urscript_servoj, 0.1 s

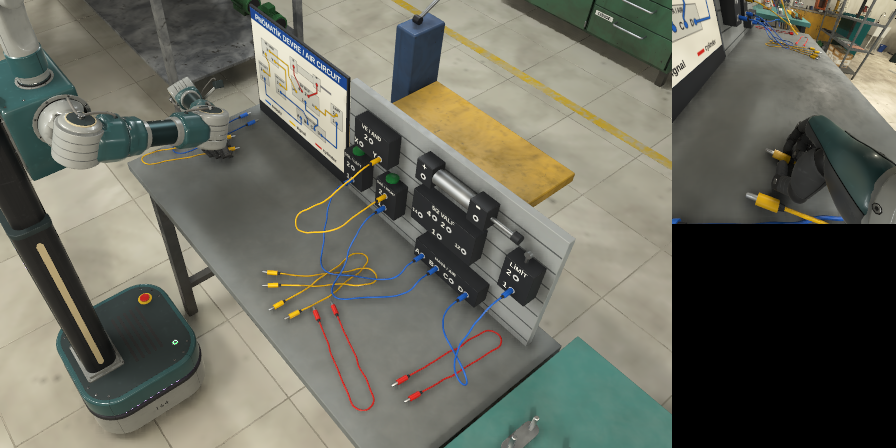R joints 67 -2 -102 73 -125 115 18, 500 30 -4, 41 -15 -90, -35 -94 0, 6, tips 18 32 106, 18 62 107, 6 44 74, -10 40 66, -21 39 60. Torso joints 679. Base. Camera -133 -1315 1277, 41 53 -74, 79 -61 0
servoj([1.1684, -0.0312, -1.7779, 1.2751, -2.1790, 2.0059, 0.3152])
rq_move(239)
set_thumb([0.018, 0.032, 0.106])
set_index([0.018, 0.062, 0.107])
set_middle([0.006, 0.044, 0.074])
set_ring([-0.010, 0.040, 0.066])
set_little([-0.021, 0.039, 0.060])
set_torso([0.679])
set_base([0.000, 0.000, 0.0000])

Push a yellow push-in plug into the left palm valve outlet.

servoj([1.1579, -0.0381, -1.7875, 1.2515, -2.1848, 1.9875, 0.3077])
rq_move(248)
set_thumb([0.017, 0.034, 0.106])
set_index([0.019, 0.058, 0.107])
set_middle([0.006, 0.044, 0.075])
set_little([-0.021, 0.040, 0.059])
set_base([0.000, 0.000, 0.0002])
